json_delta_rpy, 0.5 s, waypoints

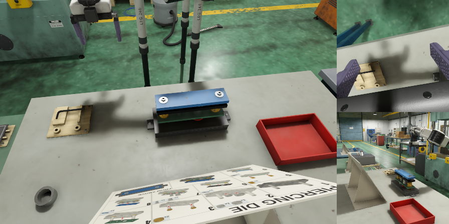R 530 -299 208, 0 0 -100, 0 100 0, 110. Base. Camera 1161 -160 568, -61 9 -78, 15 99 -1

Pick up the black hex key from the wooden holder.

{"arm": {"position": {"x": 23.7, "y": -35.0, "z": -25.4}, "rotation": {"roll": -6.0, "pitch": -0.1, "yaw": 18.3}, "grip": 0.64}, "base": {"forward": 0.1, "left": 0.2, "turn_left": 0.0}}
